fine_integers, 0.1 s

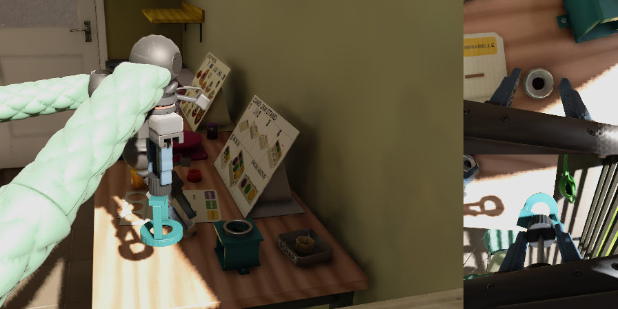R 599 -443 280, 0 0 -100, 17 -98 0, 42. L 718 -223 38, 46 -32 -83, -58 -82 0, 58. Camera 407 -1232 637, 37 86 -37, 92 -38 3
59879,-44312,27992,31273,2732,-7,4181,71774,-22303,3850,27112,-8640,8283,5830

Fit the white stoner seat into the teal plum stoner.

59853,-44327,28088,31272,2736,3,3184,71746,-22320,3081,27089,-8617,8313,5830
